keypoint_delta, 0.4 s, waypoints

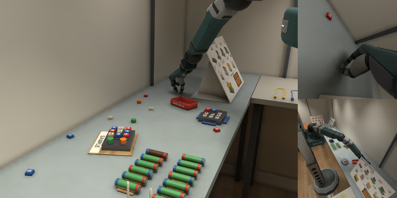R 157 409 1383, 23 94 25, -73 0 68, 5, tips 15 32 124, 16 59 126, 6 44 71. Base. Camera 426, 0 31 95, 100 -1 0

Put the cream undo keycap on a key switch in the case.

R495519464510467575511467560t500505499i501495499m500500498 B500500500
